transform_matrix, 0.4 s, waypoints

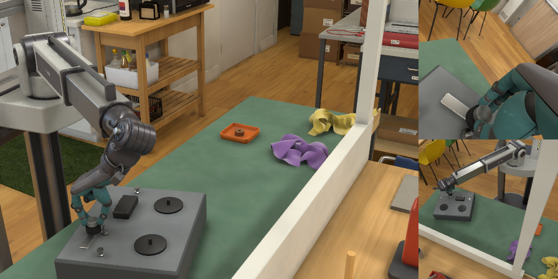R 503 -484 123, 1 -1 -100, -98 -21 -1, 19, tips 15 30 122, 24 63 123, 6 63 123, -8 28 65, -16 31 57. Base. Camera 1107 -1296 777, -33 84 -43, 93 36 -1
matrix: 0.205 -0.979 0.010 0.503 -0.979 -0.205 -0.005 -0.484 0.007 -0.008 -1.000 0.123; gripper: 0.019; thumb: 0.015 0.030 0.122; index: 0.024 0.063 0.123; middle: 0.006 0.063 0.123; ring: -0.008 0.028 0.065; little: -0.016 0.031 0.057
base: 0.000 0.000 0.000

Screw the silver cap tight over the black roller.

matrix: 0.061 -0.998 0.007 0.503 -0.998 -0.061 -0.005 -0.484 0.005 -0.007 -1.000 0.123; gripper: 0.023; thumb: 0.015 0.027 0.122; index: 0.024 0.066 0.123; middle: 0.006 0.066 0.123; ring: -0.009 0.028 0.065; little: -0.016 0.031 0.058
